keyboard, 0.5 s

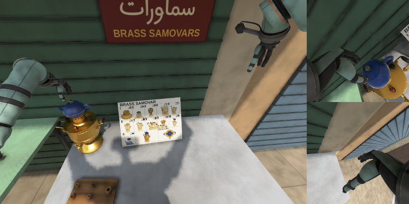R 386 167 450, 0 100 0, 81 0 59, 81, tips 13 -10 103, 18 89 104, 3 90 105. L -428 344 505, 0 100 0, 18 0 -98, 48, tips 13 -9 105, 20 -70 106, 6 -70 105. Base. Camera 743, 0 60 80, 100 -1 0

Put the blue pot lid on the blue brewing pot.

R> a1 s1 L> a60 r24 s73 z32 thumb 0 12 -2 index 0 -12 -2 middle 1 -13 0
